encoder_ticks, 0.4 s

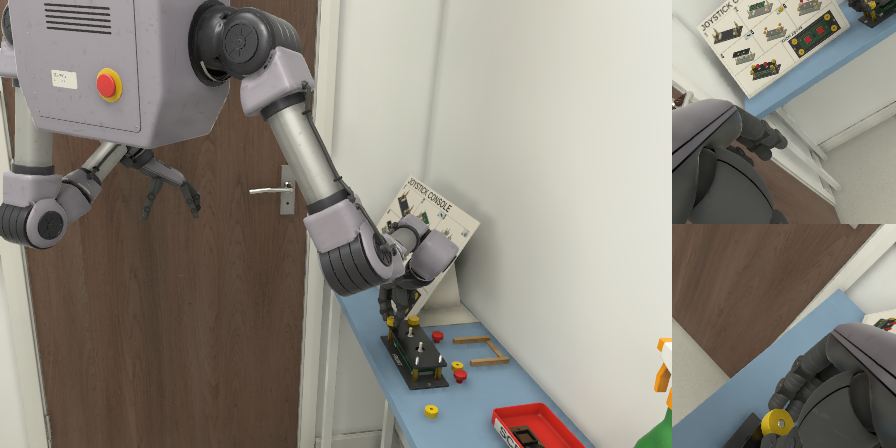R joints -10 32 95 62 -63 -57, 376 -373 864, -2 0 -100, 63 78 -1, 17, tips 14 30 124, 22 62 125, 5 62 125, -11 40 64, -27 38 57. L joints -17 -1 139 25 -94 -38, 320 190 1019, 0 0 -100, -70 72 0, 96, tips 15 12 123, 26 -105 124, 5 -106 125, -16 -106 122, -40 -102 103. Torso joints 615. Base. Camera -721 -684 1484, 87 37 -34, 41 -91 6
1935,2417,3133,2756,1336,1400,17,14,30,124,22,62,125,5,62,125,-11,40,64,-27,38,57,1851,2031,3632,2331,976,1610,96,15,12,123,26,-105,124,5,-106,125,-16,-106,122,-40,-102,103,615,0,0,2048

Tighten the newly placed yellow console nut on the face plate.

1836,2268,3216,2219,1516,2116,2,17,50,118,21,51,122,5,51,121,-11,40,59,-27,38,54,1851,2029,3632,2329,976,1608,96,15,12,123,26,-105,124,5,-106,125,-16,-106,122,-40,-102,103,615,0,0,2048
